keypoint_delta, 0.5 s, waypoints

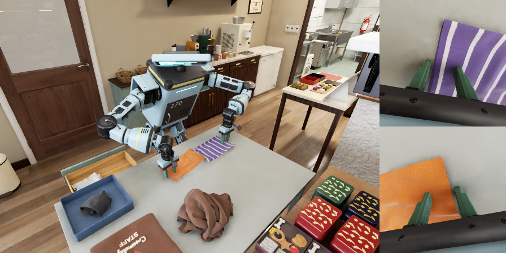R -108 834 879, 5 100 5, -73 7 -68, 43. L 248 835 1198, -5 100 -4, -72 -6 -69, 43. Base. Camera 1649, 0 51 86, 100 0 0

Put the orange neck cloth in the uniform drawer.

R504503502491498494518499519 L497502498509500506483500481 B500500500
